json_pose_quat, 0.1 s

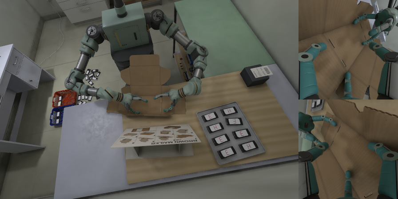R 511 -14 891, 16 72 -67, -15 -66 -74, 110, tips 0 -63 147, 54 32 147, -54 32 147. L 524 130 894, -11 -82 -56, -8 -56 83, 117, tips 0 65 147, 56 -36 146, -57 -35 146. Base. Camera 926 90 1785, -44 -4 -90, 17 98 -13
{"right": {"position": [0.511, -0.014, 0.891], "rotation": [0.402, -0.909, 0.103, -0.045], "gripper": 0.110, "thumb": [0.000, -0.063, 0.147], "index": [0.054, 0.032, 0.147], "middle": [-0.054, 0.032, 0.147]}, "left": {"position": [0.524, 0.130, 0.894], "rotation": [0.467, 0.882, -0.060, -0.029], "gripper": 0.117, "thumb": [0.000, 0.065, 0.147], "index": [0.056, -0.036, 0.146], "middle": [-0.057, -0.035, 0.146]}, "base": [0.000, 0.000, 0.000]}

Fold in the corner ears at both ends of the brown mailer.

{"right": {"position": [0.505, -0.012, 0.892], "rotation": [0.407, -0.912, 0.035, -0.018], "index": [0.054, 0.031, 0.147], "middle": [-0.054, 0.031, 0.147]}, "left": {"position": [0.493, 0.134, 0.894], "rotation": [0.469, 0.883, -0.021, -0.011], "index": [0.056, -0.033, 0.147], "middle": [-0.059, -0.035, 0.146]}}
